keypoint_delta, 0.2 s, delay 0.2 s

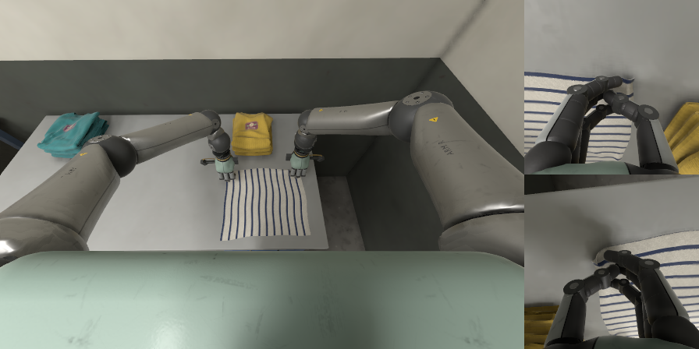R 155 753 441, 0 100 -2, 0 -2 -100, 0, tips 0 2 138, 23 -1 142, 0 11 147, -23 -3 141. L -150 753 422, -1 100 -3, 0 3 100, 0, tips 0 -3 138, 23 5 141, 0 -11 148, -23 5 141. Base. Head 0 60. Camera 1583, 0 87 49, 100 0 0

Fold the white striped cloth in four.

R501497499499499501499499501t500509496i500498500m500484494r500498500 L499497498501499502500499502t500491496i500501500m500518493r500502500 E500499
